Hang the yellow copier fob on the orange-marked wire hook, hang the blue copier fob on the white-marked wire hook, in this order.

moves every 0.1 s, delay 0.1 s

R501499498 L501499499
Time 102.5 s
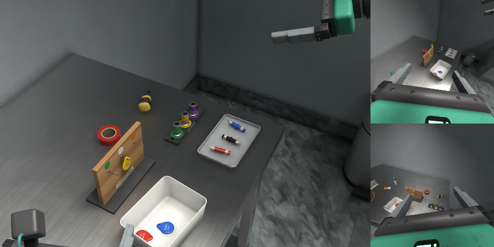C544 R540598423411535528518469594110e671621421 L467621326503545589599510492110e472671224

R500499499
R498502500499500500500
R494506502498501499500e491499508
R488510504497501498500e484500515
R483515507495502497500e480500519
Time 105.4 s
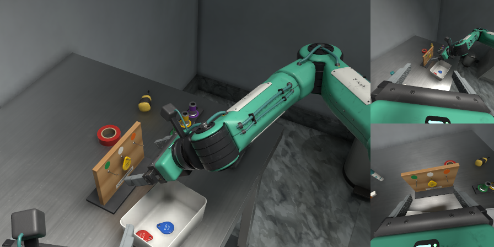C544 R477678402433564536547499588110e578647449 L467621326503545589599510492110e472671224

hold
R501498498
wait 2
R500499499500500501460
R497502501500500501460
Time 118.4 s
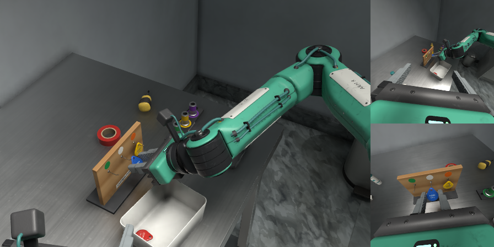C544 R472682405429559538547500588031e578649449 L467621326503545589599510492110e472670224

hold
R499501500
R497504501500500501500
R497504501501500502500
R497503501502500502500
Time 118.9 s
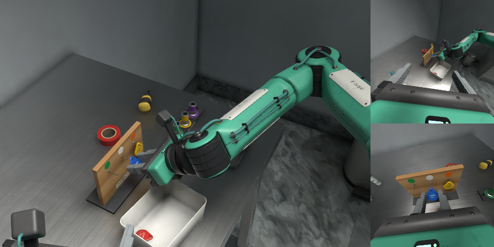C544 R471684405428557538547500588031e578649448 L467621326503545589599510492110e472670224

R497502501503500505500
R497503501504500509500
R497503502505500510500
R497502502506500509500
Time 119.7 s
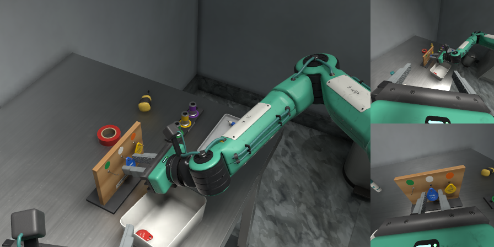C544 R468686407419541543547500588031e578654448 L467621326503545589599510492110e472670224

hold
hold
hold
R500499499500500500511
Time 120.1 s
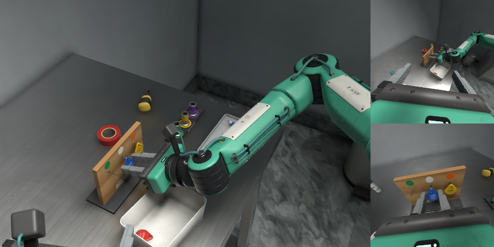C544 R467686407419541543547500588031e578654448 L467621326503545589599510492110e472670224

hold
hold
hold
R503496498500500499500
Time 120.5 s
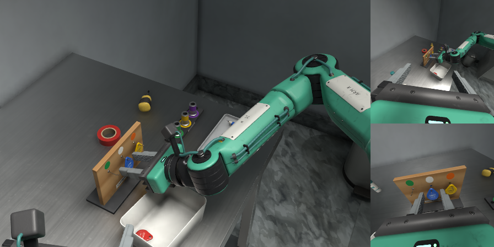C544 R467686407419541543547500588042e578654448 L467621326503545589599510492110e472670224

R508491495498500496500
R513484493496500493500
R518477490494500489500
R520474488493501487500
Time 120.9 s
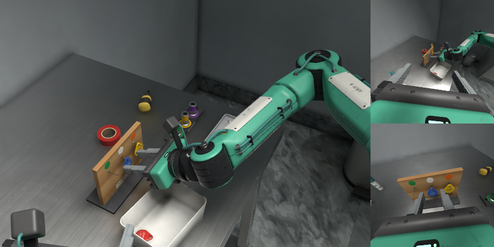C544 R472680405424551540547500588042e579650449 L467621326503545589599510492110e472670224

R520475487492500485500
R518477489492500486500
R515481491494500489500
R510487493496500493500
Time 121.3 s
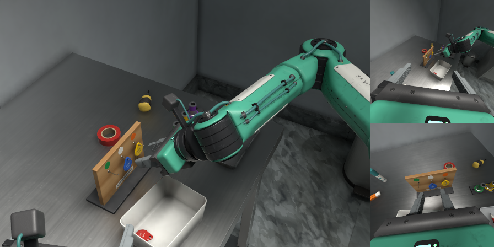C544 R480670400437569534547500588042e578643449 L467621326503545589599510492110e472670224

R505494496
hold
hold
hold
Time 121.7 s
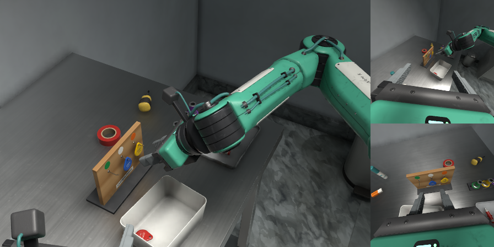C544 R481669400438571533547500588042e577642449 L467621326503545589599510492110e472670224

hold
hold
hold
hold
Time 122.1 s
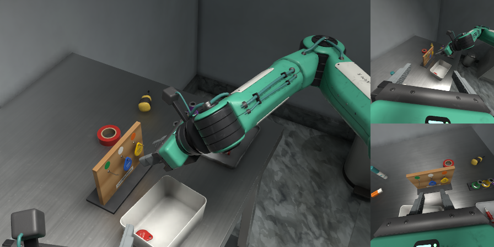C544 R481669400438571533547500588042e577642449 L467621326503545589599510492110e472670224

hold
hold
hold
hold
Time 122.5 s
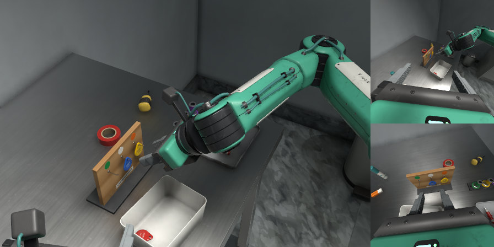C544 R481669400438571533547500588042e577642449 L467621326503545589599510492110e472670224

hold
hold
hold
hold
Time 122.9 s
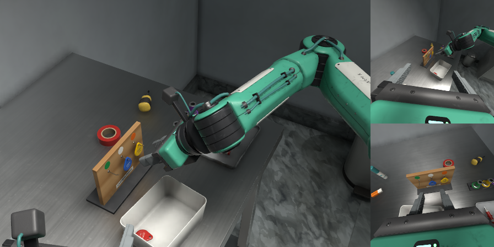C544 R481669400438571533547500588042e577642449 L467621326503545589599510492110e472670224

done
